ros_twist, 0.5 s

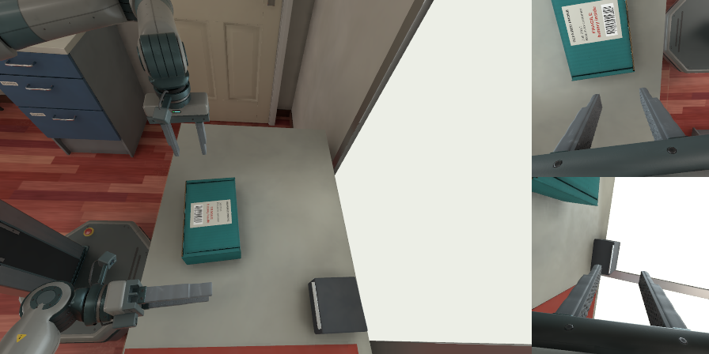R 652 -193 153, 97 12 -21, 21 2 98, 60. L 579 151 203, 0 0 -100, -99 -12 0, 60. Base. Camera 735 -272 713, 8 55 -83, 100 -2 8

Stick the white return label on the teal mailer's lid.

finished: true
